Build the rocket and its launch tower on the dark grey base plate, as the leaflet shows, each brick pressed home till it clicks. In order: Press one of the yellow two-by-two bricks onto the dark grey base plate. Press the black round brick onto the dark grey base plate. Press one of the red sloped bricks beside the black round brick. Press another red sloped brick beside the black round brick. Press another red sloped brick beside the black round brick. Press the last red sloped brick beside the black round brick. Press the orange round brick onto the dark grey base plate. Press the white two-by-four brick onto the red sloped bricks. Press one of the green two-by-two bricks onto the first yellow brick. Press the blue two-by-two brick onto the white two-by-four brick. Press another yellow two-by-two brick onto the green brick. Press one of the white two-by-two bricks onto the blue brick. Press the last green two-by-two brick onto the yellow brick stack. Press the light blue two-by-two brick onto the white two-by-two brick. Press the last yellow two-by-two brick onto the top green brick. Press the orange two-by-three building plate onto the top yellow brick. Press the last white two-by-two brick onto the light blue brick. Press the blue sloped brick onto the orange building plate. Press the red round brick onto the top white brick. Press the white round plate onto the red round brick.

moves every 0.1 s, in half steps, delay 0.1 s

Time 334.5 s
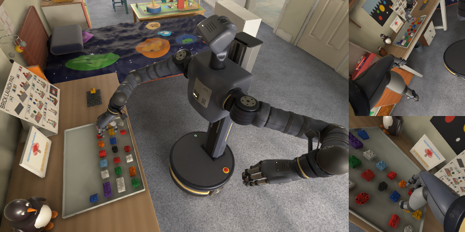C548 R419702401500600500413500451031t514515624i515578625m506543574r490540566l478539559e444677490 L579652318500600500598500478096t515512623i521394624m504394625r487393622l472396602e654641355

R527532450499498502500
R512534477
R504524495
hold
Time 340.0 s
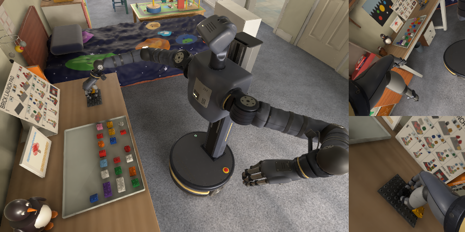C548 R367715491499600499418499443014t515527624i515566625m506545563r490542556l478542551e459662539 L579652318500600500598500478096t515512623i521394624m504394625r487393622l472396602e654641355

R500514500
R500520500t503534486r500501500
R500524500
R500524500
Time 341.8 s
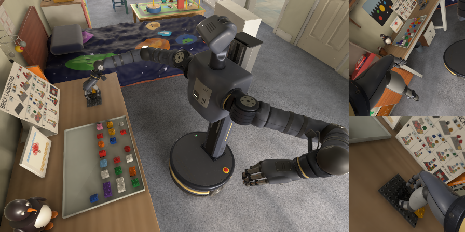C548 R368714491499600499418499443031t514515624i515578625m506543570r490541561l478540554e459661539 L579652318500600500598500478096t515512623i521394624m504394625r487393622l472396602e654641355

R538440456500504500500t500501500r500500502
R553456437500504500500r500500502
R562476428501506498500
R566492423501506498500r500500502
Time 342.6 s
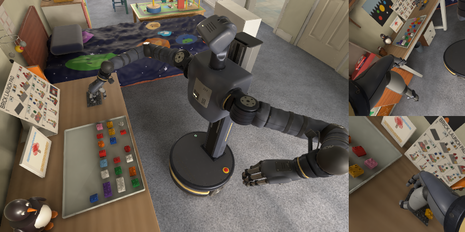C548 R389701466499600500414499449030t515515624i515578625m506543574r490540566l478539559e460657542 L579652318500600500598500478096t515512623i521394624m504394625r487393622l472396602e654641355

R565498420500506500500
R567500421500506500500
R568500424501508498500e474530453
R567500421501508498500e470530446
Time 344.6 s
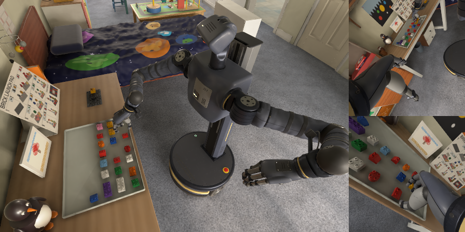C548 R433709414500600500408500462030t515515624i515578625m506543574r490540566l478539559e448682502 L579652318500600500598500478096t515512623i521394624m504394625r487393622l472396602e654641355

hold
hold
hold
R500514500t500504500i500496500
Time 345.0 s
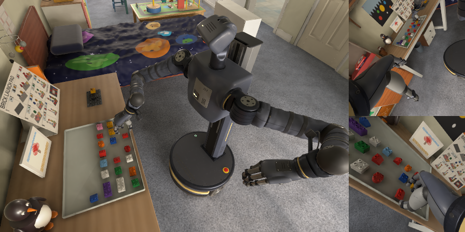C548 R434709413500600500407500463030t515515624i515578625m506543574r490540566l478539559e448682500 L579652318500600500598500478096t515512623i521394624m504394625r487393622l472396602e654641355

R500526500t500505500i500495500
R500530500i500495500e504504508
R499524502t500504500i500495500
R497516501t500503500i500495500
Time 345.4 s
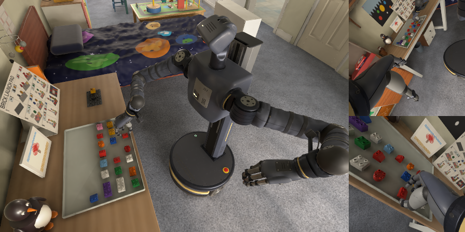C548 R434714413500600500407500463023t515520624i515573625m507543574r490540566l478539559e449684501 L579652318500600500598500478096t515512623i521394624m504394625r487393622l472396602e654641355

R500512500t500503500i500495500
Rt500503500i500495500
Rt500504500i500495500
Rt501504500i500495500
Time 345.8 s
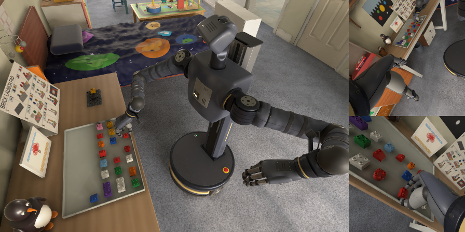C548 R434715413500600500407500463019t514522624i515568625m507543574r490540566l478539559e449684501 L579652318500600500598500478096t515512623i521394624m504394625r487393622l472396602e654641356

Rt501500500i500499500
Rt502514497i502487496m500500499r500501498l501500499
Rt503527492i504474490m500500497r500500497l501500497
R500502500t504537486i506467484r500500497
R497482501i506469485m500500497r500500497l501500497
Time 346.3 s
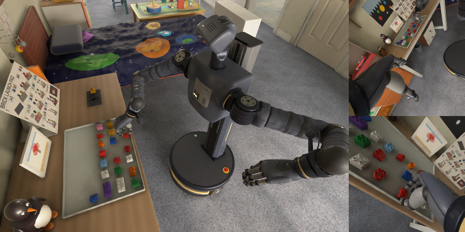C548 R435716413500600500407500463016t514523624i515564625m507543573r490540565l479539558e449684501 L579652318500600500598500478096t515512623i521394624m504394625r487393622l472396602e654641356

R494456504t504537486i506468485m500500497r500500497l501501497
R481438525t505536486m500500497r500500497
R465436547m500500497r500500497l500500498
R448456567m500500497r500500497l500500498
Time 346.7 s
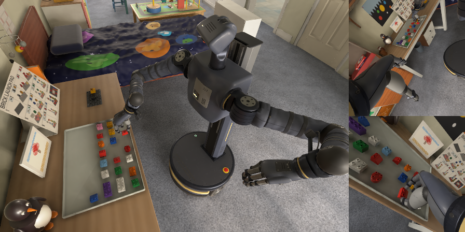C548 R432708415500600500407500463015t514524624i516564625m507544569r491540561l479540554e447681502 L579652318500600500598500478096t515512623i521394624m504394625r487393622l472396602e654641355

R438478578
R435492581500502500500m500500497r499501498l500501498e518462586
R437498582e523460582
R436500584500502500500e527462577
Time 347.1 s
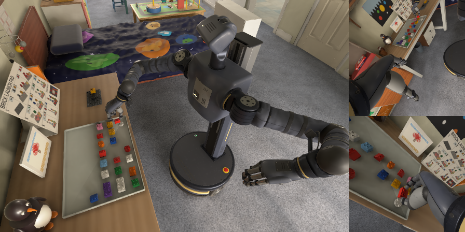C548 R420701431500600500407500463015t514524624i516564625m507544565r490540558l479540552e449673518 L579652318500600500598500478096t515512623i521394624m504394625r487393622l472396602e654641355

R434500583t506536486m500501498r500501499l500501499e528462568
R434500583500502500500
R434498583
R437500582500502500500r500502499l500501500
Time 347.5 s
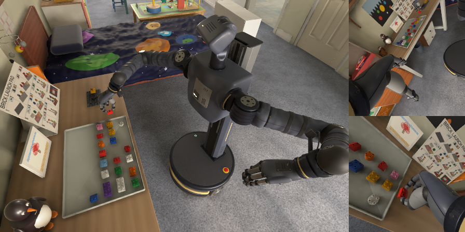C548 R406702448500600500407500464015t514524624i516564625m507545563r490541557l478541551e455665533 L579652318500600500598500478096t515512623i521394624m504394625r487393622l472396602e654641355

R437500582
R434500583500502500500
R434500583
R437500582499502502500
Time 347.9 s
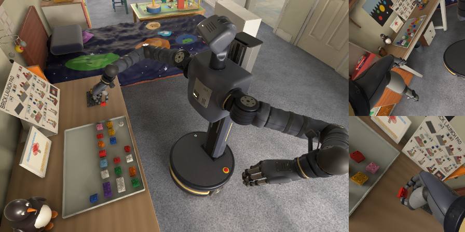C548 R391701466501600500406501465015t515524624i516564625m507545563r490543556l478542551e460658542 L579652318500600500598500478096t515512623i521394624m504394625r487393622l472396602e654641355

R437500582
R436500584500502500500
R435504581
R439514576
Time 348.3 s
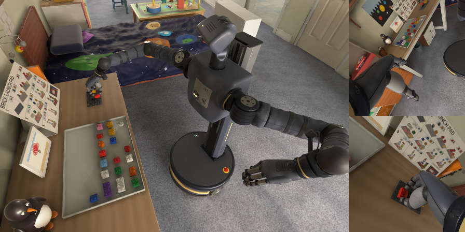C548 R377701484500600500406500466015t515524624i516564625m507545562r490543556l478542551e462655544 L579652318500600500598500478096t515512623i521394624m504394625r487393622l472396602e654641355

R446522566
R466528545501502503500
R485532520
R496522507
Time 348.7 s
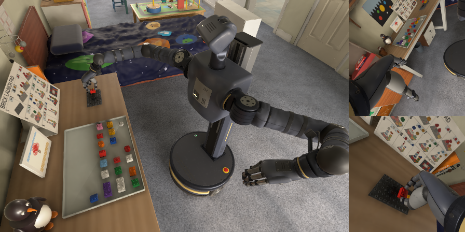C548 R366706498500600500406500467015t515524624i516564625m507545562r490543556l478542551e460658542 L579652318500600500598500478096t515512623i521394624m504394625r487393622l472396602e654641355

hold
hold
hold
hold
R496500499501506498500
